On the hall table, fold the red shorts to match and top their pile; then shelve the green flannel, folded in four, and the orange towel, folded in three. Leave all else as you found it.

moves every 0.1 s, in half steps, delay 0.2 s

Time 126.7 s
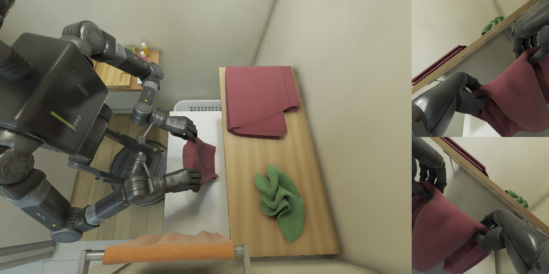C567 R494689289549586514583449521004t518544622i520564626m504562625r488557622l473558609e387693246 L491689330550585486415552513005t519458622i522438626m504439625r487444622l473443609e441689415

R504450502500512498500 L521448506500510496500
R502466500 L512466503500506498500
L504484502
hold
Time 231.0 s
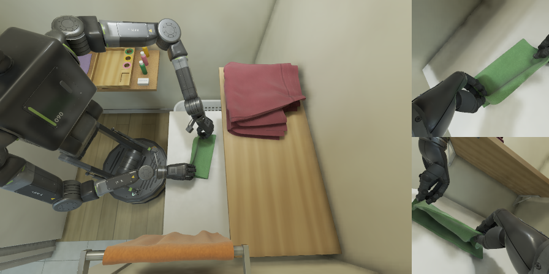C567 R492735307564576515577436495000t516539626i523551626m504549626r487547622l472549609e372699270 L501733352468595500409470528000t515456623i526442626m505454621r490457556l478458551e468640422

R466498504 L466496504 B515502500
R468498503 L466498506 B515502500
R468498505 L468498505 B515502500
R472498503 L470498503 B513502500
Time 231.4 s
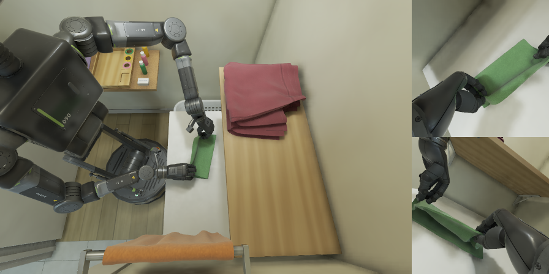C567 R492735307564576515577437495000t516539626i523551626m504549626r487547622l472549609e372700269 L502733352468595500409469528000t515456623i526442626m505454621r490457556l478458551e471640424

R474500502 L474498502 B511502500
R480498501e487500494 L478498502 B509501500
R482498503 L484496503 B507501500
L490498500
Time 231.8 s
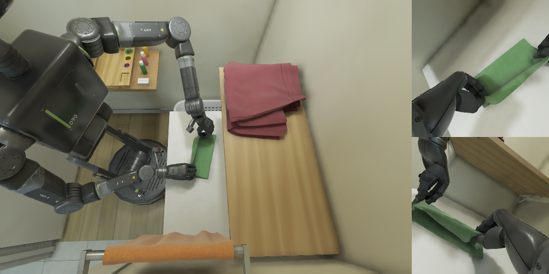C567 R492735307563576515577437495000t516539626i523551626m504549626r487547622l472549609e372700268 L502733352468595500409469528000t515456623i526442626m505454621r490457556l478458551e476641426

L496498499
hold
hold
hold
